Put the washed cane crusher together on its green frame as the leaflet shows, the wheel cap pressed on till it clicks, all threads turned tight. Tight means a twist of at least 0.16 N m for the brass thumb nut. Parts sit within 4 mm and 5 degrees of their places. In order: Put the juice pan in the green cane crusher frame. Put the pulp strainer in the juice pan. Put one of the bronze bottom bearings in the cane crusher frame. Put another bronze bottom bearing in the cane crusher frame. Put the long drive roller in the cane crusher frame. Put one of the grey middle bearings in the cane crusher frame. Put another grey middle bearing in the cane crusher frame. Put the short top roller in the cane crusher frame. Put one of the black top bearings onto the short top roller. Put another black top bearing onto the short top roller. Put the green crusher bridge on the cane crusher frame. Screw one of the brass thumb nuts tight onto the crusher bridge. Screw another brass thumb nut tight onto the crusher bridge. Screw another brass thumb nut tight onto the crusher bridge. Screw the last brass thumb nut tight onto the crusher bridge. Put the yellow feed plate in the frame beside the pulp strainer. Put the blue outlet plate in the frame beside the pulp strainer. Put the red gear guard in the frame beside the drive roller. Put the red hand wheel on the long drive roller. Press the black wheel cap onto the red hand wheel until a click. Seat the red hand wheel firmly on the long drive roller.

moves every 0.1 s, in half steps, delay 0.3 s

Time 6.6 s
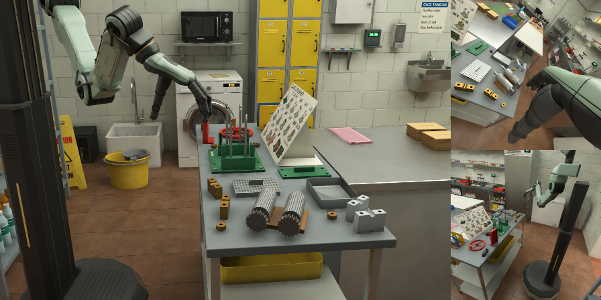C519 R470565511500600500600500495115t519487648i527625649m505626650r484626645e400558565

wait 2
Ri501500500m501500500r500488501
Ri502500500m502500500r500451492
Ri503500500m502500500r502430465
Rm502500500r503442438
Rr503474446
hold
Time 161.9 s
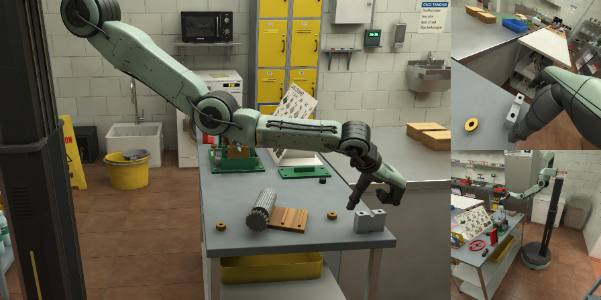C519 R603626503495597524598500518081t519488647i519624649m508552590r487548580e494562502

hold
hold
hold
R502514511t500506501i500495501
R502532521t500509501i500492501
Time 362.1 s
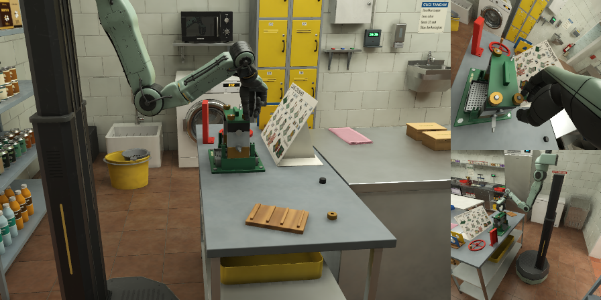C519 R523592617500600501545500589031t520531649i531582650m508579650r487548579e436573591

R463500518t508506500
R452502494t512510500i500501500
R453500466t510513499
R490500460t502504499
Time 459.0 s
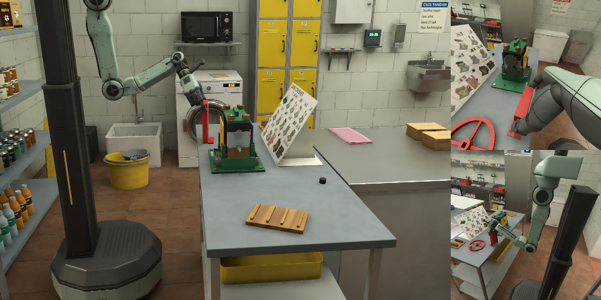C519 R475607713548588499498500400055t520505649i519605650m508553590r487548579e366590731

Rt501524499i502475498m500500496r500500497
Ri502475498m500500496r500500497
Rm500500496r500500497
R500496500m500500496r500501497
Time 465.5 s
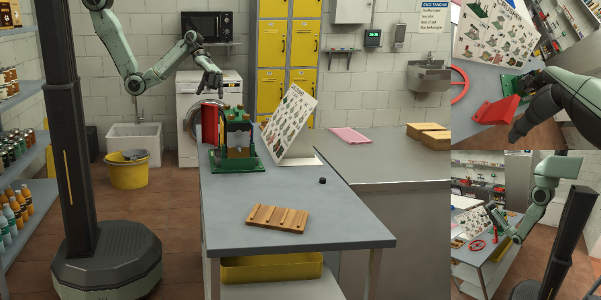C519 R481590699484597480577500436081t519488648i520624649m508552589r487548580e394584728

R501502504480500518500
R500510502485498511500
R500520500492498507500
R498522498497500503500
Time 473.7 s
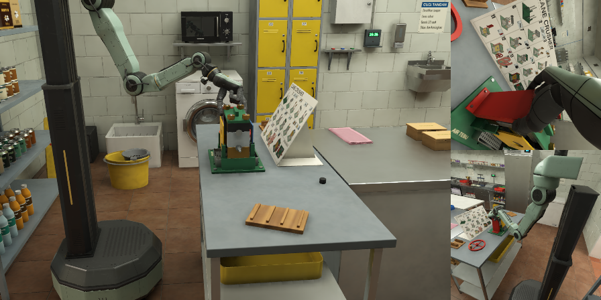C519 R507603667507583445599499512053t519506649i520603650m508554575r487552567e397582716

hold
R500498502
hold
hold
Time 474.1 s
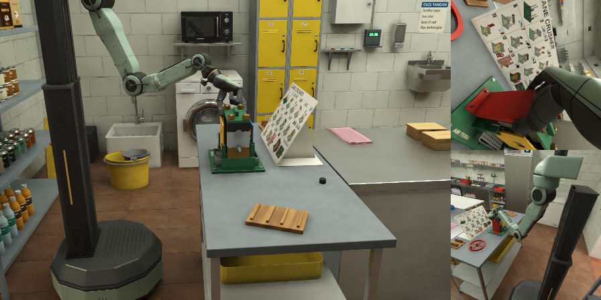C519 R507604667507583445599499512053t519506649i520603650m508554575r487552567e397582716

Rt501518499i502482499
Rt500506500i500494500
R500496502t500499500i500501500
R499494504
R498488508i500501500
R497482512t499500500
R496472520t500498500i500503500
R496462526t500493500i500508500m500499504r500498503
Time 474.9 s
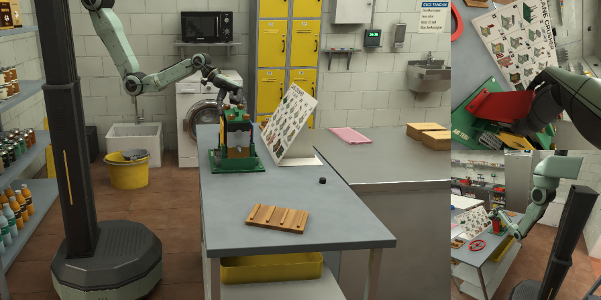C519 R507603668507583445599499512057t519504649i520605650m508554575r487552567e397582717

R496464526t501491500i500512500m500498508r500497507
R498470518t500494500i500508500m500499510r500497508
R499480512t500498500m500499508r500498507
R500488508i500499500m500500506r500500505
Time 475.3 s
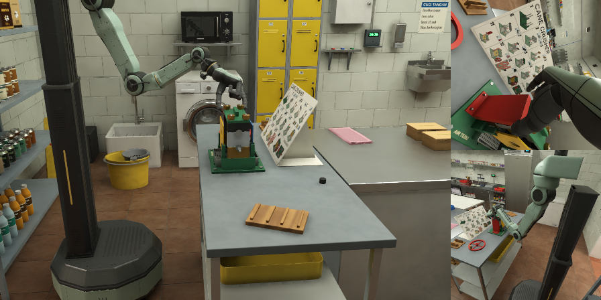C519 R507596672507583445599499512064t519499649i520611650m508553578r487551569e398582718

R499494504r500500504
hold
hold
Rm500500501
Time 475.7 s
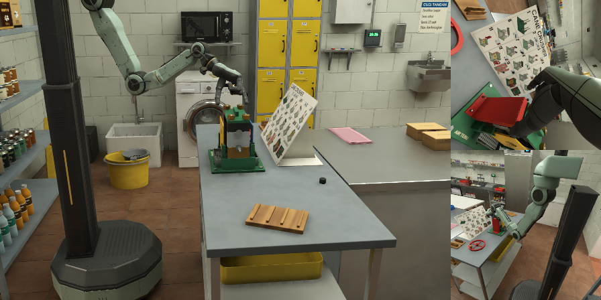C519 R506593675507583445599499512070t519495649i520617650m508552588r487548578e399581718

hold
Rt500499500i501502500m499500505
Rt500497500i505505500m499502524
Rt500494499i508507499m498526548
Rt500494499i508506499m500564551
Rt500495499i506504499m501561532
Rm502544509
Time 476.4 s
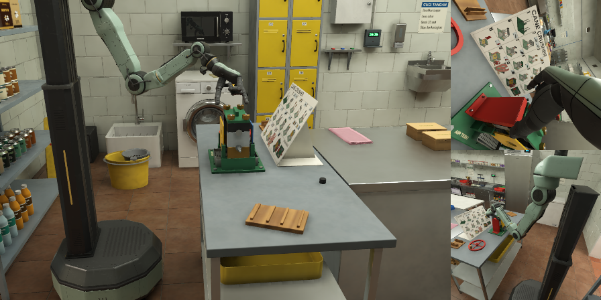C519 R506593675507584445599499512072t519494649i521619650m508551599r487548580e399581718

Rm501519500
hold
R500498500t501502501i500495501m500497500
R499488506t500505501i500492501m500491500
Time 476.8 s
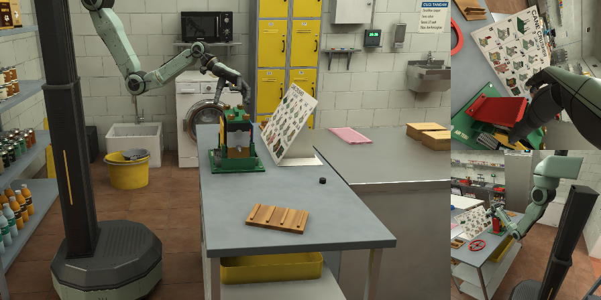C519 R506593675507584445599499512115t519487647i530625649m507617650r487548580e399581718

R499478516500498500500t500508501i500490500m500489500
R496480538500492500500t500510501i500490500m500489500
R493492562500484498500t500509500i500490500m500489500
R488500583498476498500t500506500i500490500m500489500
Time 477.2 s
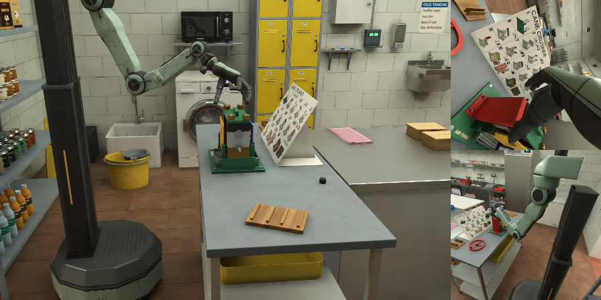C519 R506591676507583445599499512109t519490648i530618650m508618650r487548580e399581719

R486500593498470498500t500504498i500490500m501490500
R487500597501466496500t500504499i501490500m501490500
R488502596501466496500t500507500i501495500m500495500
R488504596500466498500t500509500i500495500m500495500
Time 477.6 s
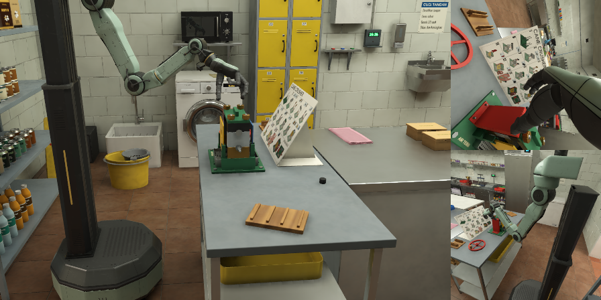C519 R505589688514583446597498523086t519501650i530607650m508605650r487548580e396583722

R488502594500466498500t500510500i500496500
R488502583503470497500t500510500
R491502572503476497500t500504500i500496500m500496500r500500499
R494502558502484498500t500499500i500499500m500499500r500500501
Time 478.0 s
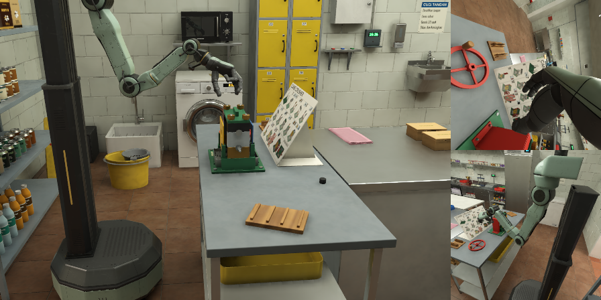C519 R503589709530582451588496547070t519508649i531597650m508596650r487548580e389586726

R495500542502490500500t500501500r500500501
R498502528500494500500t500504500i500499500m500499500r500500501
R498502518500496500500t501512499i499495500m500496499r500500497
R498502510t500502500i500501500m500501500r500500499
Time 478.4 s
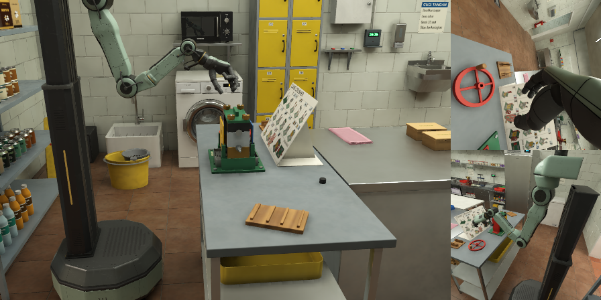C519 R501589727540582458578494563059t519515649i531593650m508592650r487548580e384587729

Ri500502500
hold
Rr500500501
hold
